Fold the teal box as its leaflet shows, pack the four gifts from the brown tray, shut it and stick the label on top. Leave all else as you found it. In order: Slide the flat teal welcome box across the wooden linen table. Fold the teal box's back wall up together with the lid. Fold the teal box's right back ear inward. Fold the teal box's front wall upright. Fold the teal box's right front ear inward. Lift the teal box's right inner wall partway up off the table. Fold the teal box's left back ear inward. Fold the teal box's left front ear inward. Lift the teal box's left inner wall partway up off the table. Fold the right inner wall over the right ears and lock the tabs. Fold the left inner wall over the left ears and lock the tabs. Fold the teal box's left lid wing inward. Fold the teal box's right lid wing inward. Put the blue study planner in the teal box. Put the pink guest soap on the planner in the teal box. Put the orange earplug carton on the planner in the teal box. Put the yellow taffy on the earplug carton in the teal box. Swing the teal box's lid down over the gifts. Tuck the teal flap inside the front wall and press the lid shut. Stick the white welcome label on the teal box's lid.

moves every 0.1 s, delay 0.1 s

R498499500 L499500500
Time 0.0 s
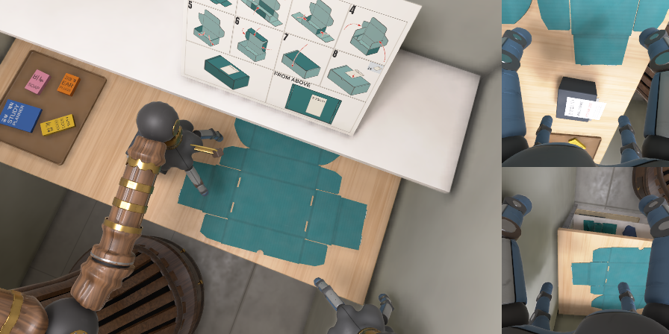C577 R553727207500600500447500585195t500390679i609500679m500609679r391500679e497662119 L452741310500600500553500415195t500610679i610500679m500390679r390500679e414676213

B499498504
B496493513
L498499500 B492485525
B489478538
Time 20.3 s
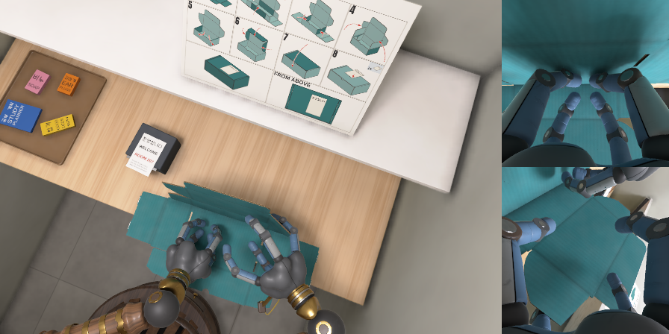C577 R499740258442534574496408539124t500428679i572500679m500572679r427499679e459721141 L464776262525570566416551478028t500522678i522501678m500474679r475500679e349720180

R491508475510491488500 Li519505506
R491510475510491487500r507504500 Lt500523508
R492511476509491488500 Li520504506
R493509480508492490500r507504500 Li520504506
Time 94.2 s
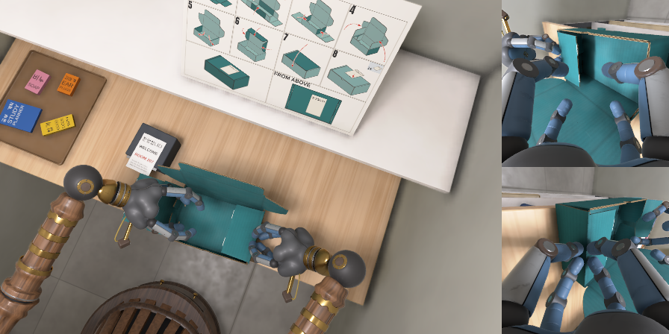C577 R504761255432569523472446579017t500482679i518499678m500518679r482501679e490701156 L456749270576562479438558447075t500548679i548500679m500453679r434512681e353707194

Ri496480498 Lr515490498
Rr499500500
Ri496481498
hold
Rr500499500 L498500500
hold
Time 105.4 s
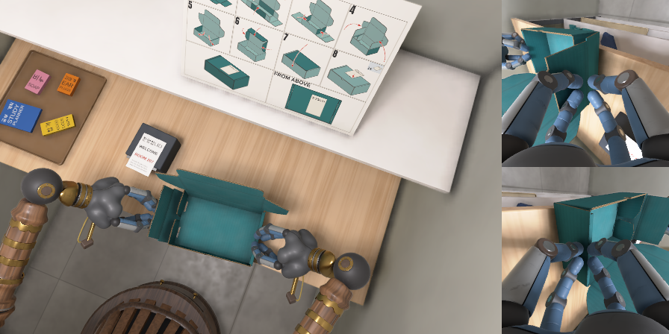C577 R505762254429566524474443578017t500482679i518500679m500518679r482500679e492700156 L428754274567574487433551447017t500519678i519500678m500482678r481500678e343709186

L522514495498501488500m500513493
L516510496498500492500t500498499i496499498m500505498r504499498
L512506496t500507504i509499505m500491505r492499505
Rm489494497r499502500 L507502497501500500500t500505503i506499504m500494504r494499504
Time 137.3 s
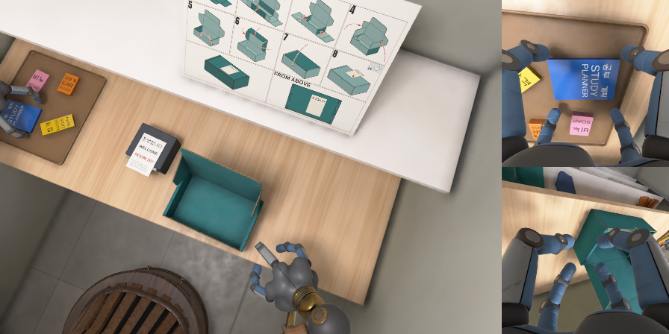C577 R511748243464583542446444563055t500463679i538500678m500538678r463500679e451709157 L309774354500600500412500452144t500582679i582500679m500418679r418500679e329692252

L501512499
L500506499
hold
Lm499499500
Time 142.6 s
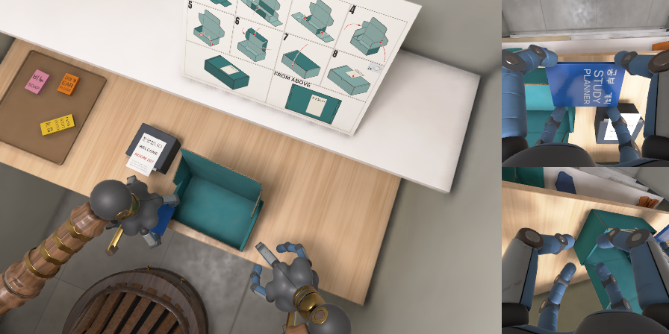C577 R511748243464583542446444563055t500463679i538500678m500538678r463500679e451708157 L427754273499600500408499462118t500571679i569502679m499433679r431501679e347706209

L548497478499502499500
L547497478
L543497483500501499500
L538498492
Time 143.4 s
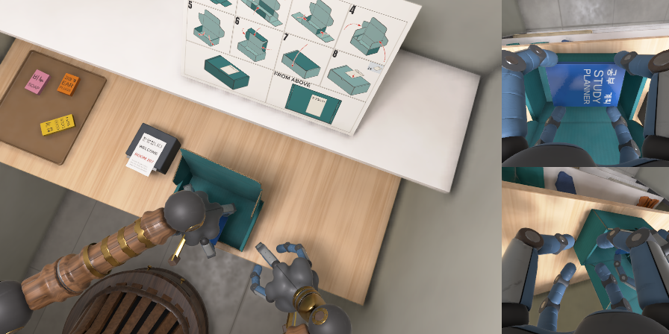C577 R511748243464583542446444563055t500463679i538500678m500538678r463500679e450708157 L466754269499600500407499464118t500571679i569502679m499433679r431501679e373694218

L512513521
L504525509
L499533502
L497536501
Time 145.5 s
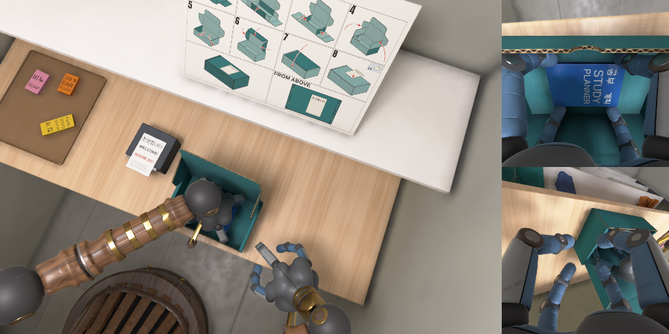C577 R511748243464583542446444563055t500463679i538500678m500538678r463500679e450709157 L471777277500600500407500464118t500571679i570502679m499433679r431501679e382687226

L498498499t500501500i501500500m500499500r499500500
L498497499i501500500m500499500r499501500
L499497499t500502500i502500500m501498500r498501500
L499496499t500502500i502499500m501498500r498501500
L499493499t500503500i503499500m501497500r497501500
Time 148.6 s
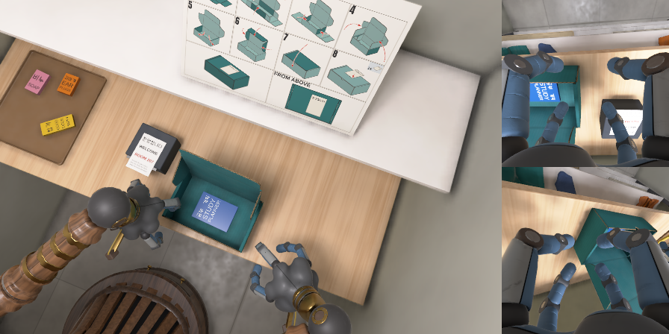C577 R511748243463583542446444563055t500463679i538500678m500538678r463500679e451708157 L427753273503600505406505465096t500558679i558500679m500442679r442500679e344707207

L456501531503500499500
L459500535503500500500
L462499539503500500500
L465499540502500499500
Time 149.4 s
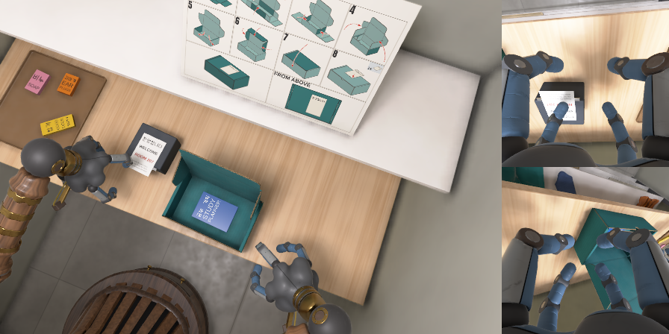C577 R511748243464583542446444563055t500463679i538500678m500538678r463500679e451708157 L393754305506599512406510466096t500558679i558500679m500442679r442500679e336708210

L466500541503500499500
L466503540503499500500
L467504541503499499500
L466504541503500499500e507494520
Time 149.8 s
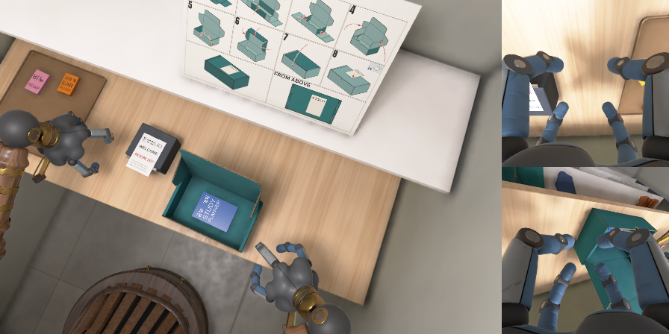C577 R511748243464583542446444563055t500463679i538500678m500538678r463500679e451708157 L378755323508599515407512467096t500558679i558500679m500442679r442500679e337706217

L466504540504500499500e508493522
L467505540
L467505540503500500500
L467505540503500499500
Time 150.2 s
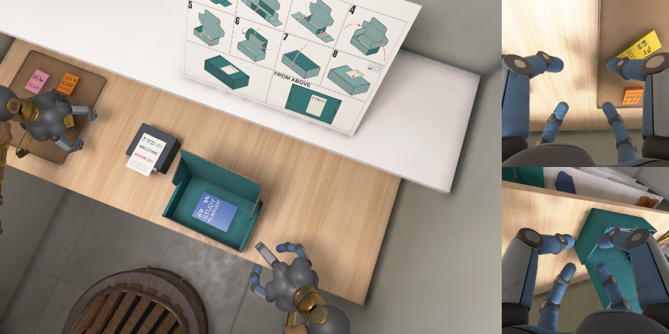C577 R511748243464583542446444563055t500463679i538500678m500538678r463500679e451708157 L363757341509598518407515467096t500558679i558500679m500442679r442500679e339703227

L467505540504500499500
L467505540
L467504540503500500500
L467504541503500499500
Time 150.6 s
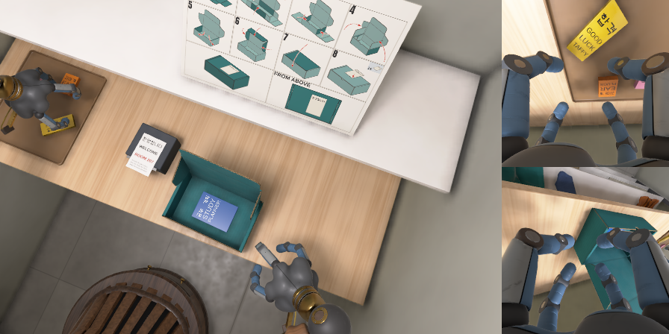C577 R511748243464583542446444563055t500463679i538500678m500538678r463500679e450708157 L349760359511597521407517468096t500558679i558500679m500442679r442500679e339698240

L467505540503500499500
L467504540504499499500
L467504540
L469504538503500500500
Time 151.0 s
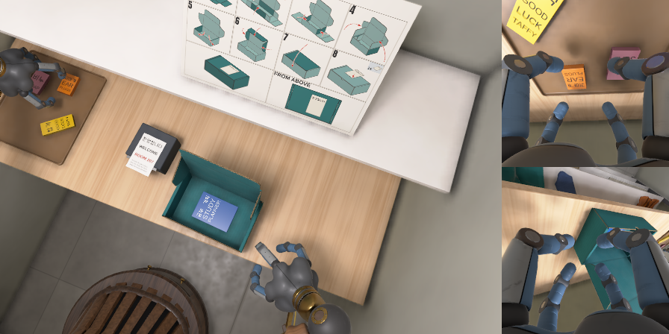C577 R511748243464583542446444563055t500463679i538500678m500538678r463500679e450708157 L334762377513596525407520469096t500558679i558500679m500442679r442500679e336689256

L476502529503500500500
L484501518
L493499508
hold
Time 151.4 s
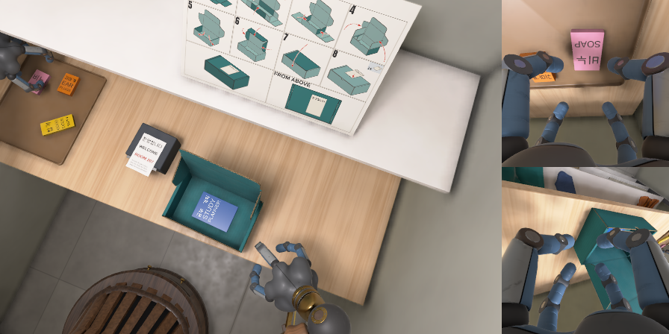C577 R510748243464583542446444563055t500463679i538500678m500538678r463500679e450708157 L323764391514595527407522470096t500558679i558500679m500442679r442500679e329679269

hold
hold
hold
hold
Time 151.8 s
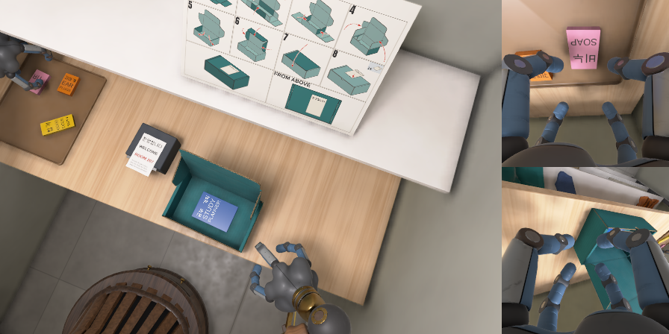C577 R511748243464583542446444563055t500463679i538500678m500538678r463500679e450708157 L323764391513595528407522470096t500558679i558500679m500442679r442500679e329678270

hold
L501499499
hold
L500499498
hold
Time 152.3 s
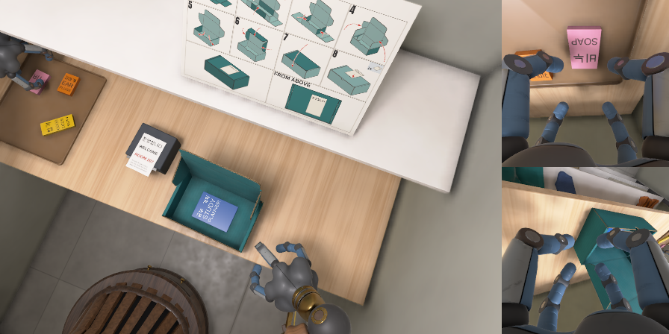C577 R510748243464583542446444563055t500463679i538500678m500538678r463500679e450708157 L323764391513595528407521470096t500558679i558500679m500442679r442500679e329678270

hold
L499505498
L499512497
L499516496
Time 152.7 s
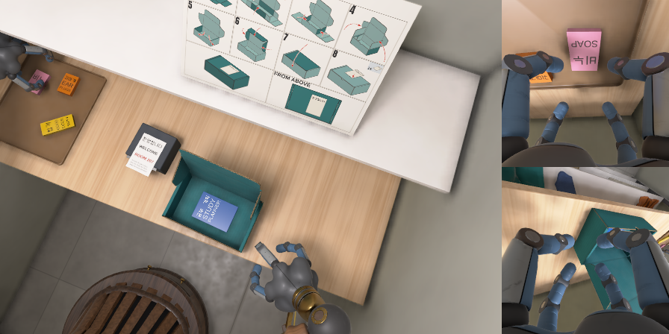C577 R511748243464583542446444563055t500463679i538500678m500538678r463500679e450708157 L323766391513595528407521470096t500558679i558500679m500442679r442500679e329678270

L500517497
L500515498
L500511498
L499506498
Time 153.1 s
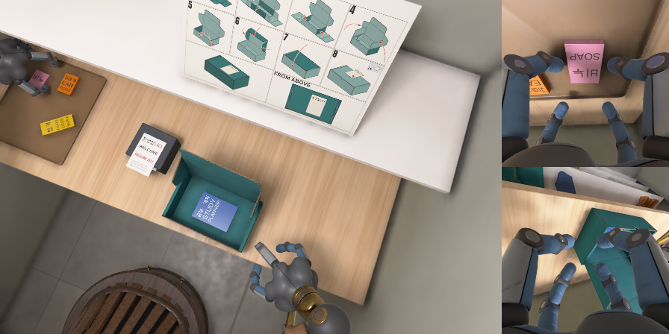C577 R510748243464583542446444563055t500463679i538500678m500538678r463500679e450708157 L323773390513595528407522470096t500558679i558500679m500442679r442500679e328677271

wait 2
L500500498
Lt500498500i497500500m500502500r503500499
Lt500492500i492500500m500508500r509500500
L500501499t500489500i488500500m500512500r512500500
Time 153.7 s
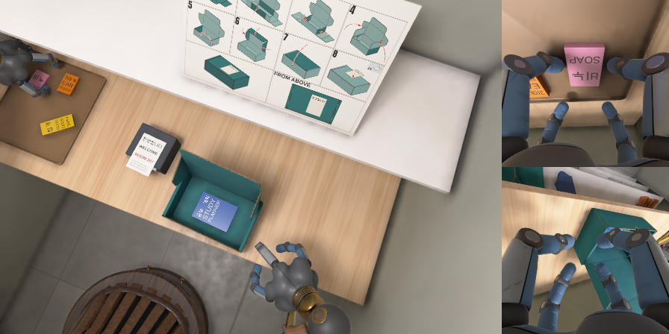C577 R510748243464583542446444563055t500463679i538500678m500538678r463500679e450708157 L323774390513595528407521470094t500557678i556500679m500443679r443500679e327677271

L500500499t500489500i488500500m500511500r512500500
Lt500500501i499500500m500501500r502500500
Lt500497499i494501498m500505498r506500498
Lt500494498i490501497m500509497r509500497
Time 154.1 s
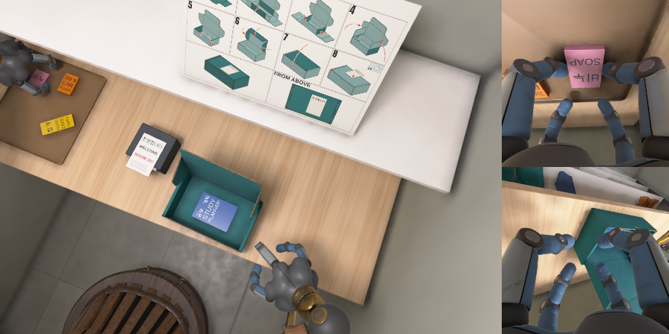C577 R510748243464583542446444563055t500463679i538500678m500538678r463500679e450708157 L323775390513595528407521470076t500548679i548499679m500453679r454500679e327677271

Lt500491497i487501496m500512496r512500496
hold
Lt500491498i489504497m500507499r507500498
Li490506497
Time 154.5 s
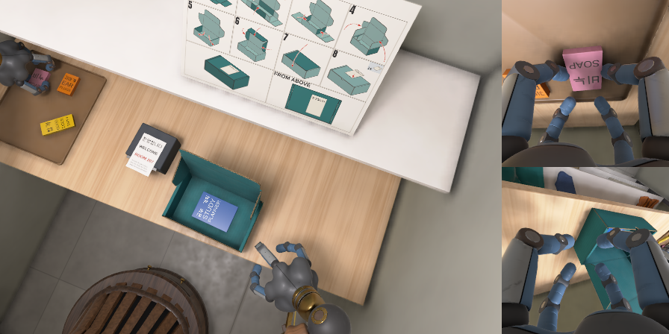C577 R510748243464583542446444563055t500463679i538500678m500538678r463500679e450708157 L323775390513595528407521470061t500545678i542496677m500464675r465500675e327677271

Li490507498
L500499499i490509497r501500500
hold
L500499498
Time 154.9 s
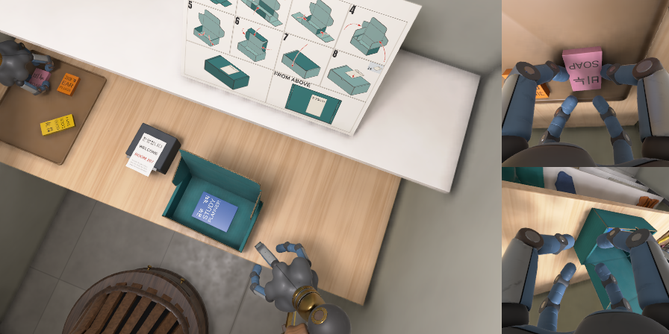C577 R510748243464583542446444563055t500463679i538500678m500538678r463500679e450708157 L323775390513595528407522470057t500544678i542495678m500467675r468500674e327677271

hold
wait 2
Li490510497
hold
hold
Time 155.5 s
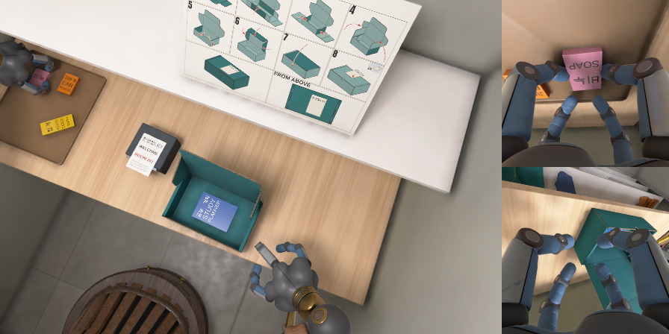C577 R510748243464583542446444563055t500463679i538500678m500538678r463500679e450708157 L323775390513595528407521470057t500544678i542496678m500467675r468500674e327677271

L499498498
hold
hold
hold
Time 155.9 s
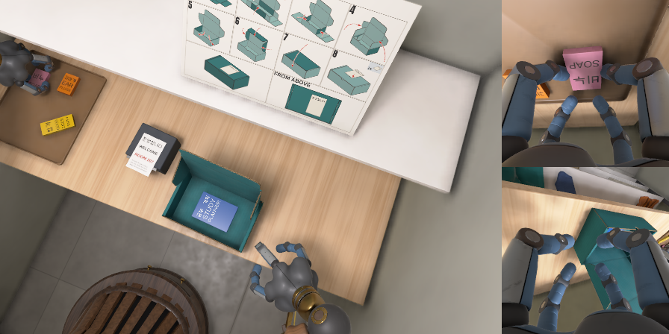C577 R510748243464583542446444563055t500463679i538500678m500538678r463500679e450708157 L323775390513595528407521470057t500544678i542496678m500467675r468500674e327677271

L500495499
L500491498
L499488496
L498486493
L497487492
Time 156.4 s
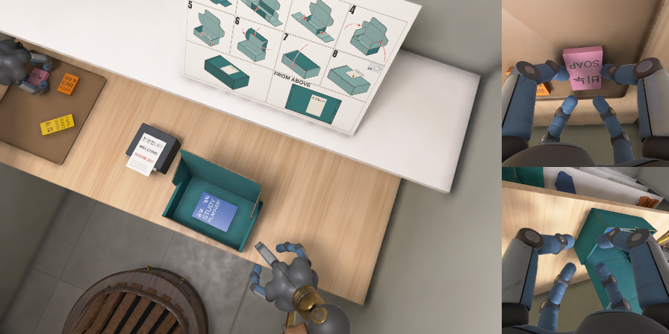C577 R510748243464583542446444563055t500463679i538500678m500538678r463500679e450708157 L323772389513595528407521470057t500544678i542496678m500467675r468500674e328679269

L498490492
L499494495
hold
L499499498
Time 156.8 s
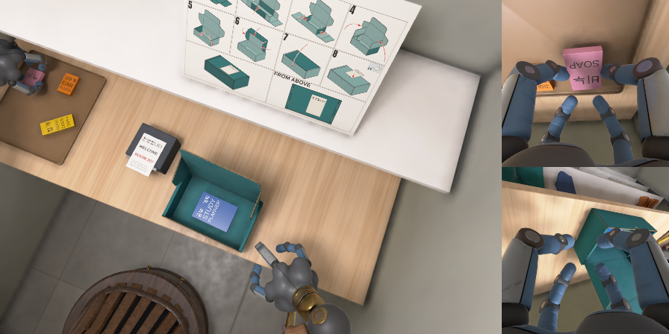C577 R510748243464583542446444563055t500463679i538500678m500538678r463500679e450708157 L322768387513595528407522470057t500544678i542496678m500467675r468500674e329682265

hold
hold
L497492492e504504495
L495485484i490510496e506511486
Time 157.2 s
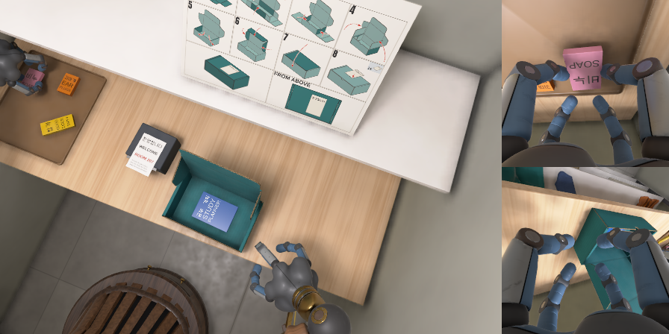C577 R510748243464583542446444563055t500463679i538500678m500538678r463500679e450708157 L322768387513595528407522470057t500544678i542496678m500467675r468500674e329682265

L495479475
L499477468
L513481464
L527488463500500500500
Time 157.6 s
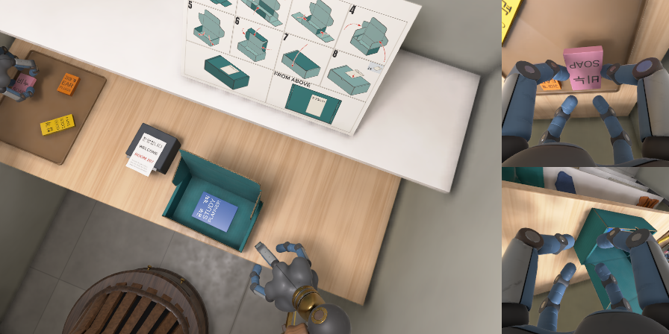C577 R510748243464583542446444563055t500463679i538500678m500538678r463500679e450709157 L320760377513595528407521469057t500545678i543497678m500467675r468500674e331691254

L537494463
L541496462500500500500
L542496462
L542496462500500500500
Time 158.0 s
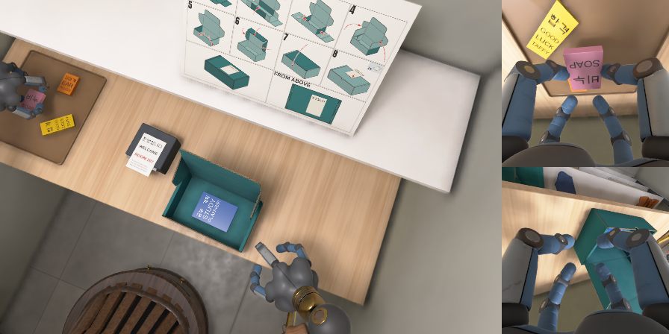C577 R511748243464583542446444563055t500463679i538500678m500538678r463500679e451709157 L334756361512595529407521469057t500545678i543497678m500467675r468500674e334700237

L542496462
L542497462
L542497462499500500500
L542496462
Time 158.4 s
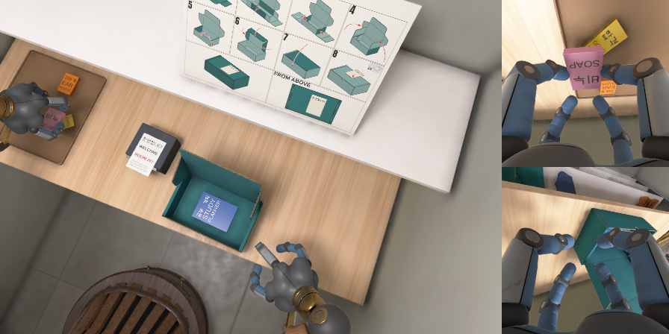C577 R511748243464583542446444563055t500463679i538500678m500538678r463500679e451709157 L353755345511595530407521469057t500545678i543497678m500467675r468500674e334705222

L542496462500501500500
L541497462500501500500
L540497462
L540496462500500500500
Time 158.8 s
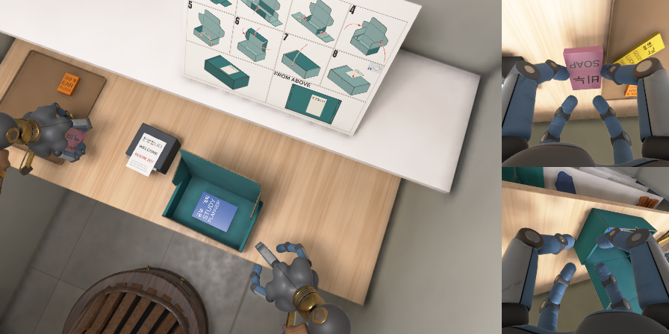C577 R511748243464583542446444563055t500463679i538500678m500538678r463500679e451709157 L371753329510595530407520469057t500545678i543497678m500467675r468500674e332708211

L540496462
L539497461
L538499460499500500500
L536500459
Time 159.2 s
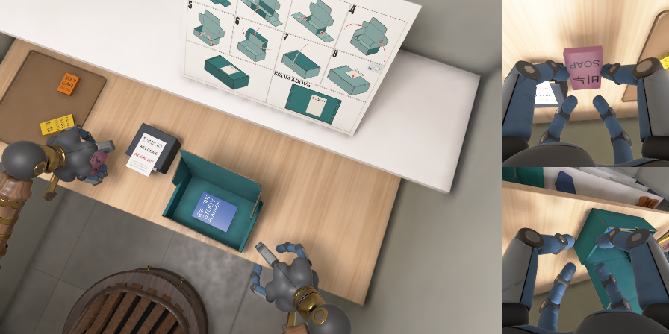C577 R511748243464583542446444563055t500463679i538500678m500538678r463500679e451709157 L389752313510595530407520469057t500545678i543497678m500467675r468500674e330709204

L536500459500500500500
L536499459
L537499460500500501500
L539499463
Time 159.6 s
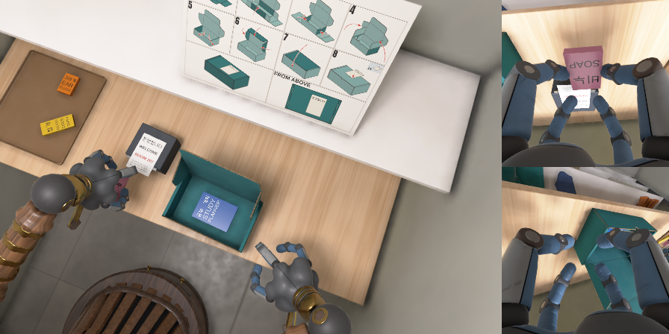C577 R511748243464583542446444563055t500463679i538500678m500538678r463500679e451709157 L406752295509595531407519468057t500545678i543497678m500467675r468500674e330709200

L542498467
L545497470
L547496473500500500500
L548496475
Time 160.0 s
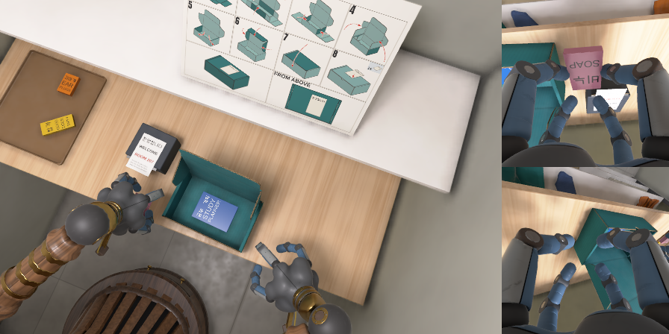C577 R511748243464583542446444563055t500463679i538500678m500538678r463500679e451708157 L422751282508595531407518468057t500545678i543497678m500467675r468500674e336709201

L548496476500500500500
L547497478e535491509
L543498482500500500500
L537499490
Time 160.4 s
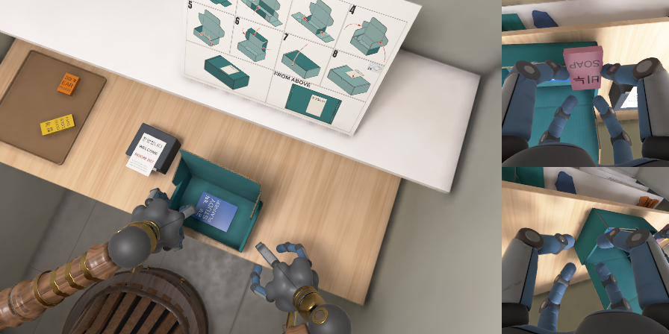C577 R511748243464583542446444563055t500463679i538500678m500538678r463500679e451708157 L446750271506595532407517468057t500545678i543497678m500467675r468500674e349706206

L527503508
L519508524
L513515530
L509520527
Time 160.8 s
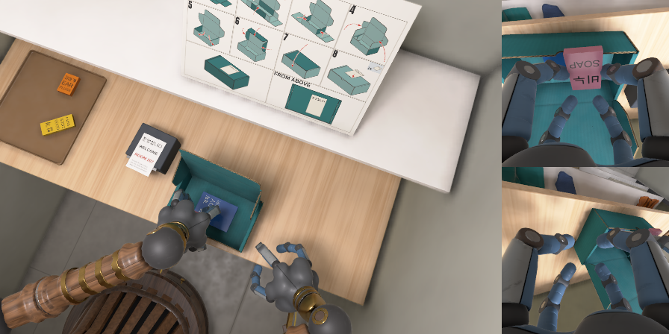C577 R511748243464583542446444563055t500463679i538500678m500538678r463500679e450708157 L460752273506595532407516467057t500545678i543497678m500467675r468500674e361701211

L505526519
L503530511i491509497
L501526506
L499520504
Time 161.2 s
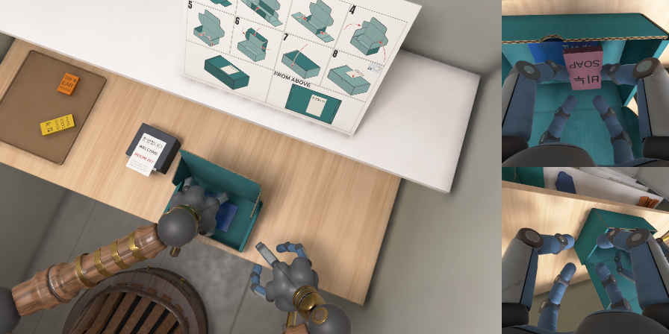C577 R511748243464583542446444563055t500463679i538500678m500538678r463500679e450708157 L463764282506595531407516467057t500544678i543497678m500467675r468500674e365699215

L498515503
L498511501
L498505500500500500500
hold
